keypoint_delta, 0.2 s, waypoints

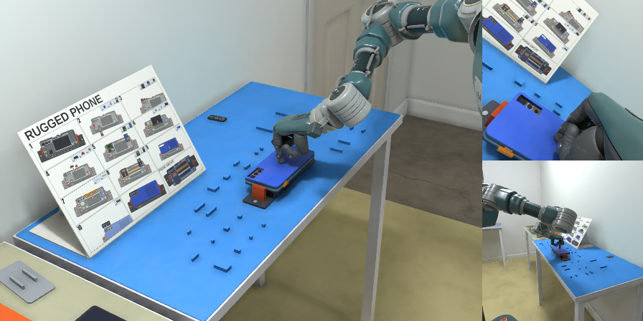R 72 741 1276, -20 97 12, -81 -24 54, 0, tips 21 44 80, 17 49 125, 6 44 74, -10 40 67, -23 39 60. Base. Camera 799, -2 50 86, 100 3 0

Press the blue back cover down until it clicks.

R498488500503501499503502499t500500500i500501500m500500500r500500500l500500500 B500500500
